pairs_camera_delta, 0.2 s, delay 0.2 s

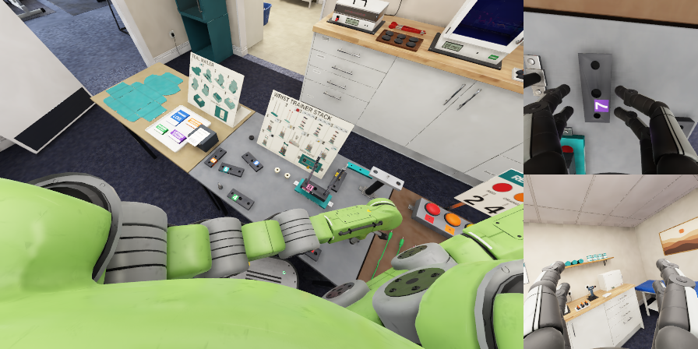R 800 -73 218, 90 -39 -20, 32 90 -28, 126, tips 18 -74 147, 18 74 147, -18 74 147, -18 -74 147. L 362 243 741, 0 50 87, -55 73 -41, 63, tips 18 13 146, 18 -66 146, -18 -66 146, -18 13 147. Base. Camera 806, 0 -50 -86

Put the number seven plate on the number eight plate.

R: position x=+0 y=+0 z=+0 thumb thumb_x=+0 thumb_y=+0 thumb_z=+0 index index_x=+0 index_y=+0 index_z=+0 middle middle_x=+0 middle_y=+0 middle_z=+0 ring ring_x=+0 ring_y=+0 ring_z=+0 | L: position x=+1 y=+4 z=+6 rotation rx=+0.0 ry=+0.4 rz=-0.2 grip=-1 thumb thumb_x=+0 thumb_y=+0 thumb_z=+0 index index_x=+0 index_y=+0 index_z=+0 middle middle_x=+0 middle_y=+0 middle_z=+0 ring ring_x=+0 ring_y=+0 ring_z=+0 | base forward=+0 left=+0 turn_left=+0.0
